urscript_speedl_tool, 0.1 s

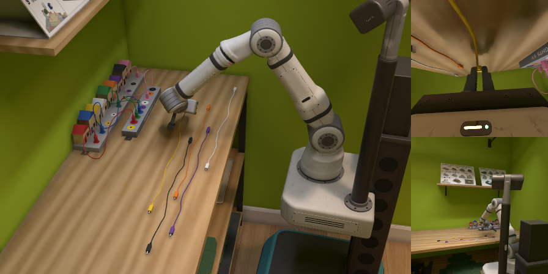R -81 1032 1670, 17 61 77, -97 -5 26, 10. Base. Camera 1080, -1 57 82, 100 1 0

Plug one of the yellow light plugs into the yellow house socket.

speedl(in_tool([-0.054, 0.127, -0.169, 0.22, 0.77, 1.03]), a=5)
rq_move(255)
set_base([0.000, 0.000, 0.00])
